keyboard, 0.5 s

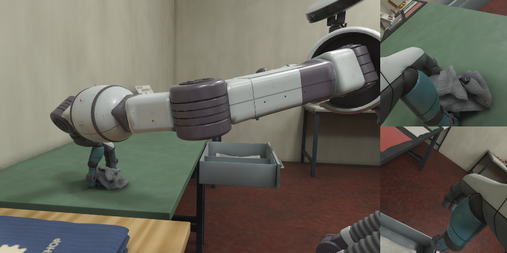R 389 221 1819, 1 100 5, 16 -6 99, 71, tips 22 13 153, 30 103 154, 6 104 155. L -285 330 1003, 0 100 2, -29 2 -96, 86, tips 21 2 153, 30 -103 155, 6 -106 154. Base. Camera 1149, 0 16 99, 100 -1 0

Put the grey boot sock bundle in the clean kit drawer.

L> x35 thumb 0 -11 -1 index 0 10 0 middle 0 11 0
